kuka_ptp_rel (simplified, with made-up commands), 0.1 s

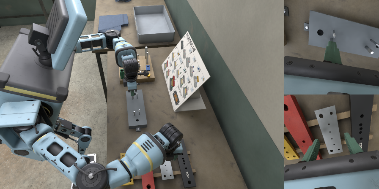R joints 117 48 -89 81 89 -89 -57, 588 -336 892, 0 1 -100, 100 0 0, 66. L joints 111 25 -83 105 84 -96 79, 468 71 897, 0 0 -100, 0 -100 0, 0. Torso joints 383. Base. Camera 446 -709 1757, 7 66 -75, 99 -11 -1

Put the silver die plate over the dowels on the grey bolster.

R: PTP_REL {A1 -0.57, A2 0.17, A3 -0.13, A4 0.26, A5 -0.53, A6 0.66, A7 0.09}
L: GRIP(0.3)
